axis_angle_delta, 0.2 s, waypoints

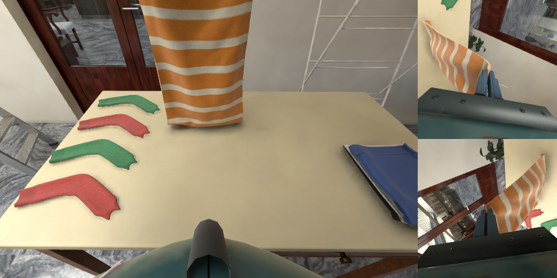R 638 -105 637, 75 22 -62, -64 0 -77, 3. L 635 154 640, 76 -21 -61, 63 0 78, 4. Base. Head 0 45. Camera 111 0 642, 71 0 -70, 0 -100 0

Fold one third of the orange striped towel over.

right position: -1.6 0.0 -1.7; rotation: 0.00 1.00 -0.01 2.6; gripper: 0.2
left position: -1.5 0.0 -1.8; rotation: 0.00 1.00 0.02 2.5; gripper: 0.1
base: 0.0 0.0 0.0
head: 0.0 -0.1
